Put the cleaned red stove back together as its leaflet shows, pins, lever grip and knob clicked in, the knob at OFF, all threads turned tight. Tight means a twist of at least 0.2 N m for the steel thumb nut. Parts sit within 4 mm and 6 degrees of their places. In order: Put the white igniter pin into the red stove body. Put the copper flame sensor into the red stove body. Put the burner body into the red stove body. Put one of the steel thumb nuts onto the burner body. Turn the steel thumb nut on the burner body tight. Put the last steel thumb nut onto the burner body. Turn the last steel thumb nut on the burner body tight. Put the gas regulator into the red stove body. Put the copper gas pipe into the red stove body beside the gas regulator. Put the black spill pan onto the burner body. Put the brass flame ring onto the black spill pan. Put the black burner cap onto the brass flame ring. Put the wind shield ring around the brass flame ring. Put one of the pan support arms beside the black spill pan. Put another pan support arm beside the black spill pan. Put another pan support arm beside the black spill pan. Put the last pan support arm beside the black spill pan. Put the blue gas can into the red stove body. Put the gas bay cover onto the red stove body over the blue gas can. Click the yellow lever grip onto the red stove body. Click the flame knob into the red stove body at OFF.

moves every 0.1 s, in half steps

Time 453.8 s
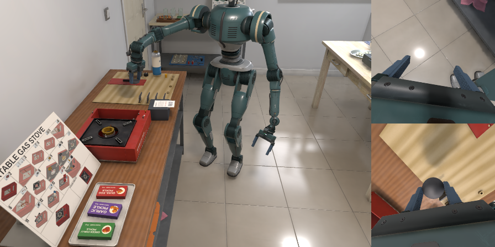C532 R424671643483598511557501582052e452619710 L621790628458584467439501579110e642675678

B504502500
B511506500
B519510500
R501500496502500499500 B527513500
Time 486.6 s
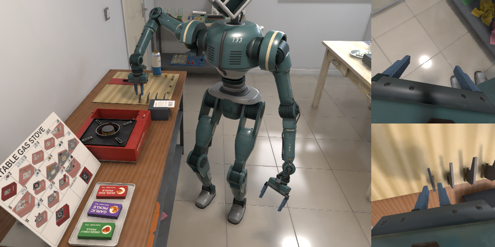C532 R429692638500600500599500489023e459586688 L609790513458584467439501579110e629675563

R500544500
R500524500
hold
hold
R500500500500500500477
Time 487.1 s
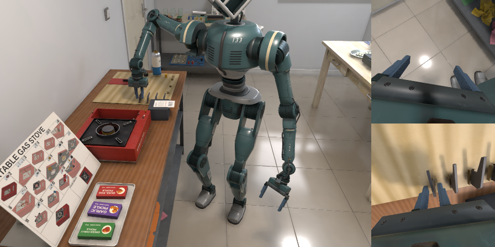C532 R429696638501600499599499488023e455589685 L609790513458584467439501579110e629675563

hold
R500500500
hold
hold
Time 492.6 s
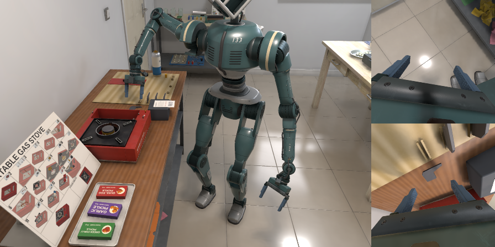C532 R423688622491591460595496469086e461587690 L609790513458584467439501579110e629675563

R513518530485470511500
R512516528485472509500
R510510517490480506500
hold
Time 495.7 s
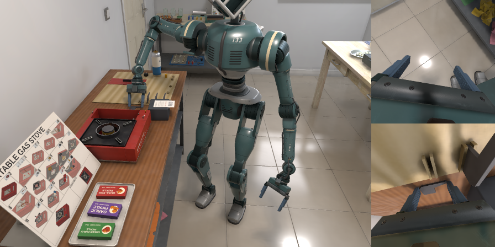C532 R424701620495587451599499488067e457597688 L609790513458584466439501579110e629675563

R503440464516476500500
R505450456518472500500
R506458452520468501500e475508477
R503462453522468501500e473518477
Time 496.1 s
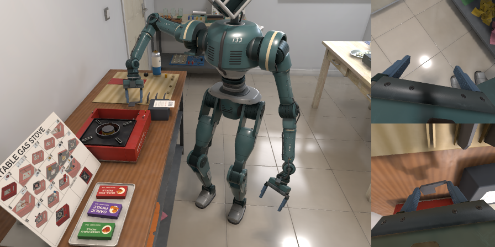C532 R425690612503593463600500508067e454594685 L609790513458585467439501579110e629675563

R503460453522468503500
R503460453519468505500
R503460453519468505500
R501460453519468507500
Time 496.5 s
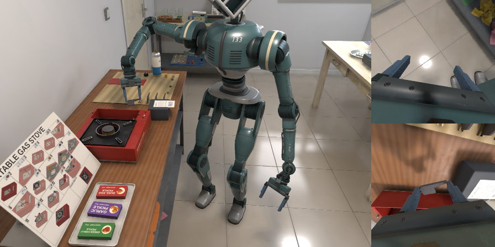C532 R426682602507597479595500531067e447598679 L609790512458584466439501579110e629675562

R499462452520468509500
R501466453518468509500
R501474453518468509500
R499484452518468511500
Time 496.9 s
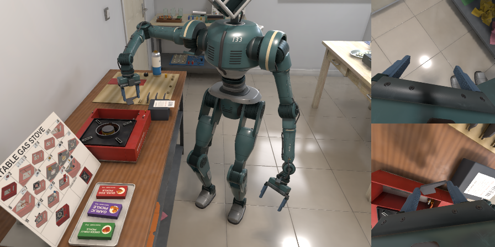C532 R426675592504600494585500553067e440602668 L609790513458584466439501579110e629675562

R497490452518468513500
R498492450517468514500
R498494450515468514500
R497494452515468516500
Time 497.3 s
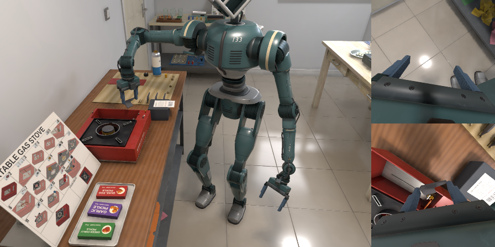C532 R426673583496600505572500569067e433607653 L609790513458584467439501579110e629675562

R497494452512468517500
R496494450512468517500
R496494450512466517500
R496492448510466517500
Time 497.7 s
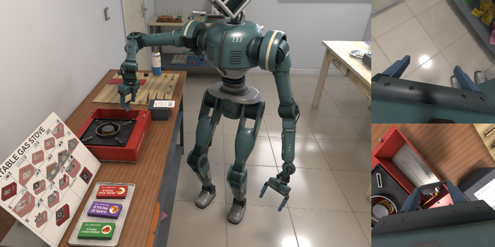C532 R425672573482598512554500584067e430610640 L609790513458584466439501579110e629675562

R496492448510468519500
R496492448507468520500
R496492448507468520500
R496492448505468520500
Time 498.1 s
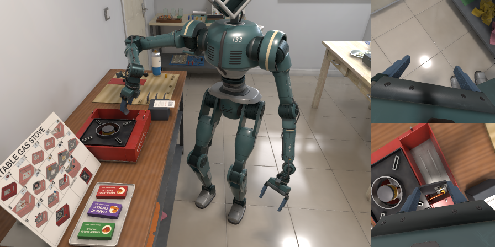C532 R424670560463592511529500596067e430611628 L609790513458584467439501579110e629675562

R497492446503468519500
R497492446503468521500
R497490444503468521500e504496460
R497492444501468521500e503490462
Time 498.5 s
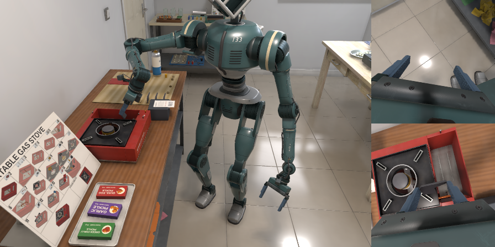C532 R424668549448585504506500600067e431611619 L609790513458584467439501579110e629675562

R496492441499466522500e503492470
R498494442497466522500e504500474
R500494442497468520500
R500498442497468520500
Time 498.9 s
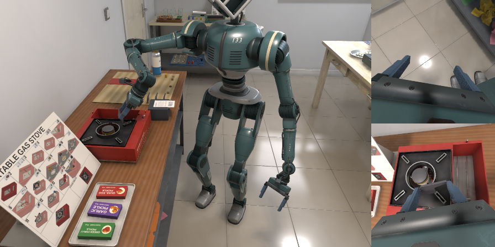C532 R423667536436576489482500598067e432611612 L609790513458584467439501579110e630675563

R500498442495468521500
R500498442493468521500
R500500440491468518500
R500502440491466518500
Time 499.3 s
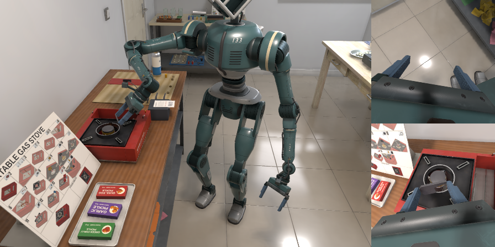C532 R423667524431565470460500592067e433612608 L609790513458584467439501579110e630675563

R502506443491466518500
R504508443489468518500
R505518448488472516500
R502526457491476512500
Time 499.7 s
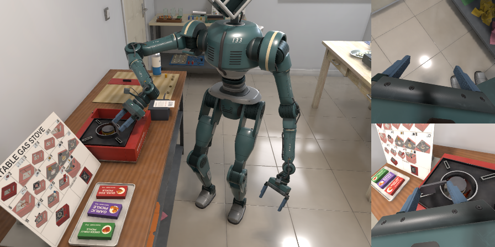C532 R424669512432554450440500580067e434615606 L609790513458584467439501579110e630675563

R502522476494486507500
hold
hold
hold
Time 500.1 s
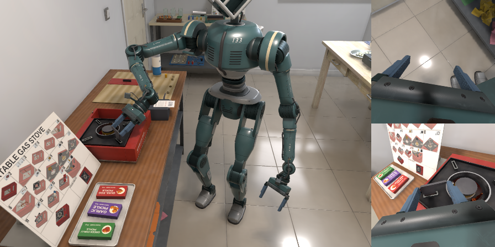C532 R424672509434550444435500576067e434617605 L609790513458584467439501579110e630675563

hold
hold
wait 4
R501502504490500489500
R501506506480500481500
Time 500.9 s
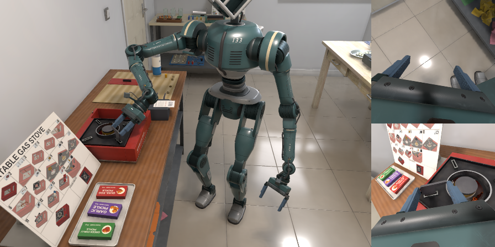C532 R424672509436551442436507576067e434617606 L609790513458584467439501579110e630675563

R501508504483498484500
R502508500
R500506498
R498504500
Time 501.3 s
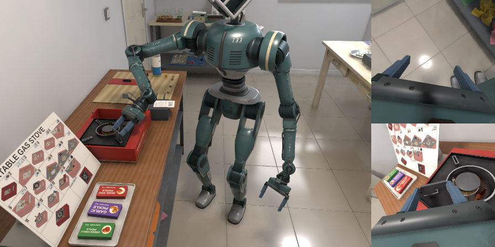C532 R424673510439551439436514575067e433618610 L609790513458584467439501579110e630675563

R494504499
R492504498
R496504501504502501500
R500500500505500505500
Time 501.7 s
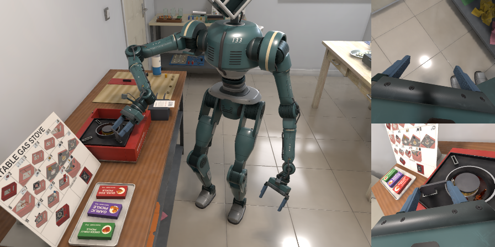C532 R423674510439551440436512576067e433618609 L609790513458584467439501579110e630675563

R504500499510500509500
R505502497514500512500
R503510497512500509500
R502516499
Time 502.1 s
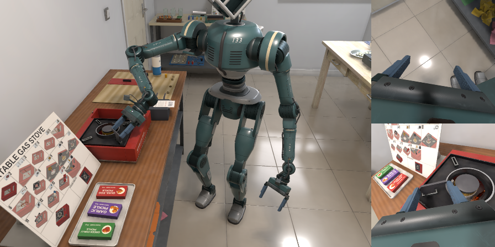C532 R424675509435552444435502576067e434618606 L609790513458584467439501579110e630675563

R502514500501500502500
hold
hold
R500502500502500499517
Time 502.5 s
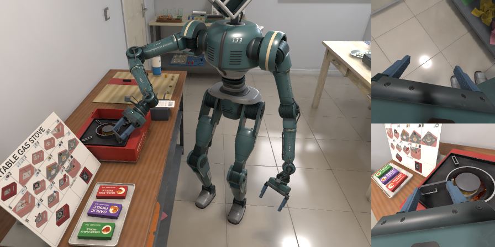C532 R424676509435551444435502576067e435619605 L609790513458584467439501579110e630675563

hold
R498500500500500500500
hold
hold
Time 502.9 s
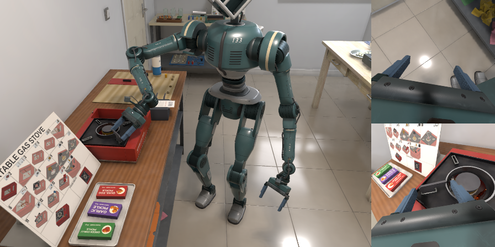C532 R424676509435552444435502576084e435619605 L609790513458584467439501579110e630675563

hold
hold
hold
hold
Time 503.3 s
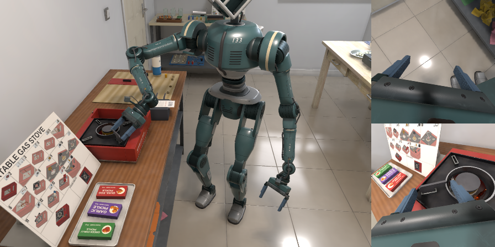C532 R424676509435552444435502576084e435619605 L609790513458584467439501579110e630675563

hold
hold
hold
hold
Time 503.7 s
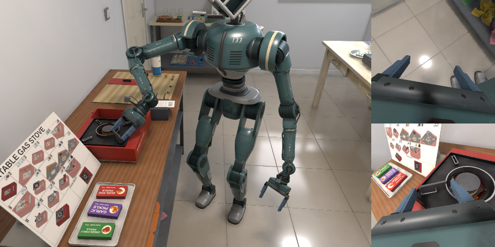C532 R424676509435552444435502576084e435619605 L609790513458584467439501579110e630675563

R520484517
R538470536500502500500e492482517
R535474550503512497500
R519488558506522491500
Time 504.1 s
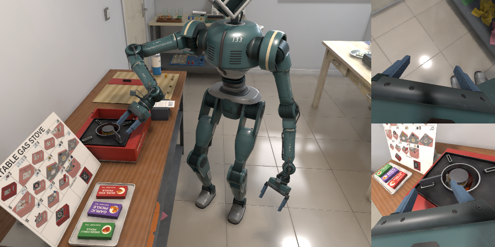C532 R430672517433553448440501580084e434616608 L609790513458584466439501579110e629675562

R507500564507530487500
R504502567507534487460
R502506568507536487460
R502504566507536487460
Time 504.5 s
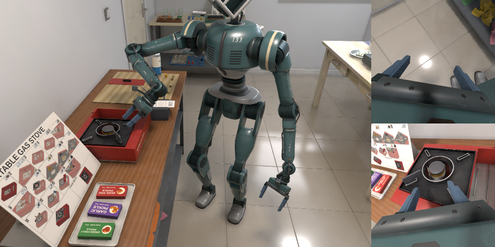C532 R430672531428562468461502592066e433617611 L609790513458584466439501579110e629675562

R502506566506534485460
R504506567506534485462
R504506567503536486500
R507504565503536486500
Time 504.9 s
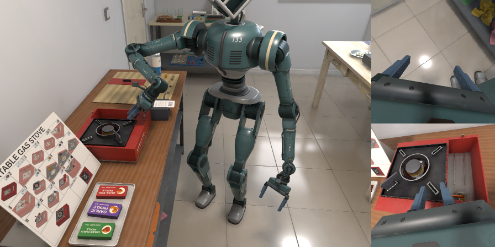C532 R431673545430570488485502599030e432617614 L609790513458584467439501579110e629675562

R507504565502534484500
R504506567502534484500
R505506565499536485500
R507506564499536485500e494494532
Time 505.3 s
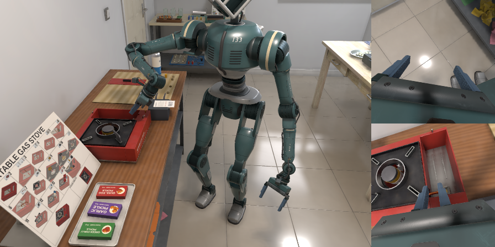C532 R433674559437578506511501599023e431618620 L609790513458584466439501579110e629675562

R507504565499534485500
R507502564498534485500
R509506564496534484500
R509506564495534486500
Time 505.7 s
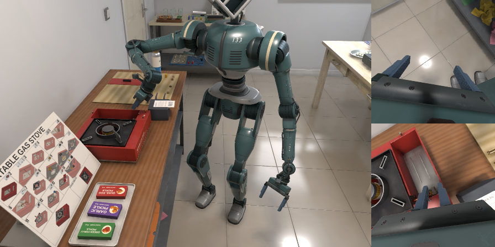C532 R434675573449584518535501594023e431617629 L609790513458584467439501579110e629675563

R507506564495536486500
R508504562493536486500
R509506562493534486500
R510506560493534488500
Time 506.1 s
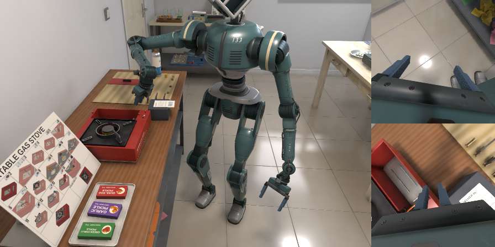C532 R436676586463590525558501582023e431614641 L609790513458584467439501579110e629675563

R508506560493534488500
R508504560490534489500
R508504562488534489500
R508504560488534489500
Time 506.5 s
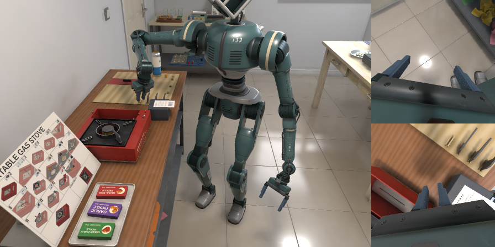C532 R438677598477594525576501565023e434610655 L609790513458584466439501579110e629675563

R508504558488536491500
R509504558488534491500
R507504557487534493500
R507504557487534493500
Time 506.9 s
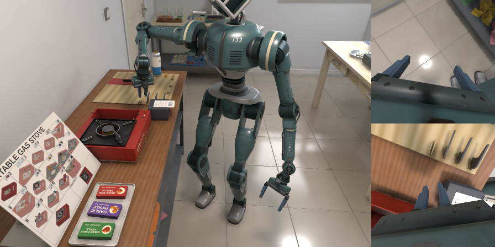C532 R439678611489597521590501543023e440602669 L609790513458584466439501579110e629675563

R507506557487534495500
R507508557487534495500
R508512558485534494500e554468557
R507514557484534496500e557468553
